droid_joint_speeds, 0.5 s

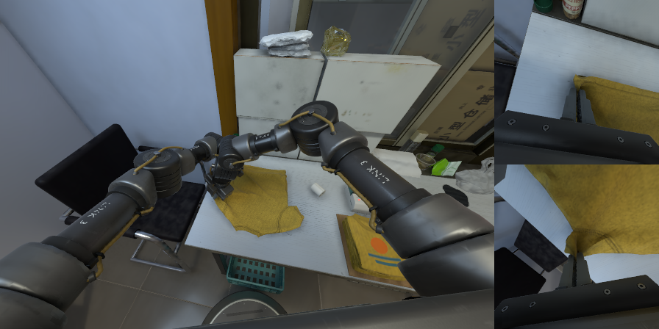R joints 91 -5 -118 80 -43 -2 45, 539 92 56, 15 31 -94, -71 -62 -32, 3. L joints 75 -7 -100 35 -46 -10 -68, 728 -9 17, 43 -19 -88, -30 -95 6, 4. Torso joints 701. Base. Camera 130 -7 648, 70 -7 -71, -9 -100 0

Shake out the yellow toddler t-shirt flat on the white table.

[0.00, 0.00, 0.00, 0.00, 0.00, 0.00, 0.00, 0.99, 0.00, 0.00, 0.00, 0.02, 0.00, -0.01, 0.01, 1.00, 0.000, 0.000, 0.000, 0.000]
